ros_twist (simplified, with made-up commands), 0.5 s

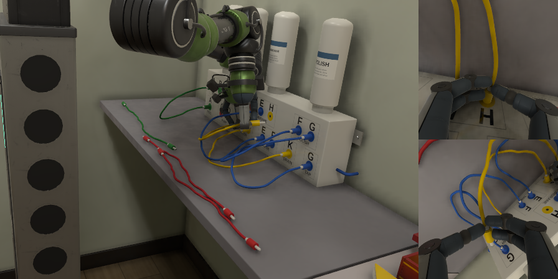R 349 -70 147, 38 18 -91, 53 76 38, 3, tips 0 -13 129, 12 4 131, -12 11 131. L 485 209 38, 12 1 -99, -12 99 -1, 2, tips 0 12 128, 12 -3 131, -12 -11 131. Base. Camera -192 -847 436, 46 82 -34, 88 -46 9

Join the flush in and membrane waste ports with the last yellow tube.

right_twist: {linear: {x: 0.007, y: 0.010, z: -0.001}, angular: {x: -0.03, y: 0.01, z: 0.04}}
right_gripper: {position: 0.000}
right_thumb: {thumb_x: 0.000, thumb_y: 0.000, thumb_z: 0.000}
right_index: {index_x: 0.000, index_y: 0.000, index_z: 0.000}
right_middle: {middle_x: 0.000, middle_y: 0.000, middle_z: 0.000}
left_twist: {linear: {x: -0.023, y: 0.001, z: 0.044}, angular: {x: -0.01, y: 0.00, z: 0.03}}
left_gripper: {position: 0.027}
left_thumb: {thumb_x: 0.000, thumb_y: 0.030, thumb_z: 0.009}
left_index: {index_x: 0.000, index_y: -0.039, index_z: 0.006}
left_middle: {middle_x: 0.000, middle_y: -0.028, middle_z: 0.006}
cmd_vel: {linear: {x: -0.001, y: 0.000}, angular: {z: 0.001}}
